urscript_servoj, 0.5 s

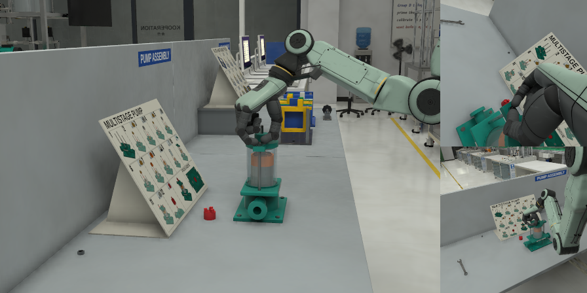R joints 24 11 104 29 -91 -47, 579 -103 183, 0 -1 -100, 86 50 -1, 0, tips 23 42 129, 24 68 132, 8 54 85, -13 50 75. Torso joints 828. Base. Camera 435 1216 448, 17 -96 -20, -98 -17 -1
servoj([0.4173, 0.1968, 1.8174, 0.4993, -1.5968, -0.8266])
rq_move(254)
set_thumb([0.023, 0.042, 0.129])
set_index([0.024, 0.068, 0.132])
set_middle([0.008, 0.054, 0.085])
set_ring([-0.013, 0.050, 0.075])
set_torso([0.828])
set_base([0.000, 0.000, 0.0000])

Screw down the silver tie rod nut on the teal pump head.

servoj([0.4175, 0.1953, 1.8155, 0.4993, -1.5935, -0.8283])
rq_move(250)
set_thumb([0.012, 0.041, 0.128])
set_index([0.035, 0.069, 0.131])
set_middle([0.008, 0.054, 0.084])
set_base([0.000, 0.000, 0.0003])
